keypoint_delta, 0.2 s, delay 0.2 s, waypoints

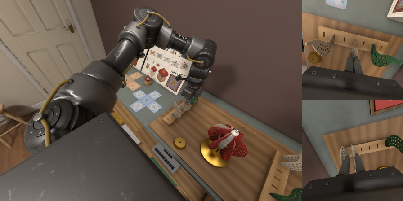R 591 440 125, 0 100 0, -75 0 -66, 16. L 207 478 440, 0 100 0, 75 0 66, 1. Base. Camera 593, 0 72 69, 100 0 0

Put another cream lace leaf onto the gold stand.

R500500499 L510464488496499497503500504 B500500501
